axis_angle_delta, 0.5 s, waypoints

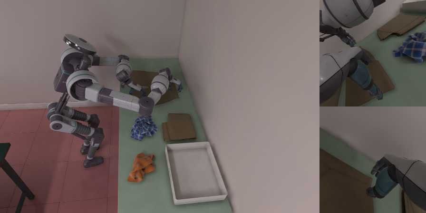R 899 -183 89, 0 0 -100, 96 -30 0, 52, tips 21 21 153, 30 94 155, 6 94 154. L 510 -172 110, -1 0 -100, -95 31 1, 113, tips 22 7 154, 30 -125 155, 6 -127 154. Base. Camera 30 -1538 1371, 34 64 -69, 91 -42 6

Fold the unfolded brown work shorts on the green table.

right position: 0.2 -0.1 -1.4; gripper: 5.2; thumb: -0.1 0.0 0.0; index: 0.0 0.0 0.0; middle: 0.0 0.0 0.0
left position: -0.1 -0.2 -2.1; rotation: -0.63 0.75 -0.22 0.1; gripper: 10.3; thumb: 0.0 -0.2 0.0; index: 0.0 0.8 0.0; middle: 0.0 0.9 0.0
base: 0.0 0.0 0.0
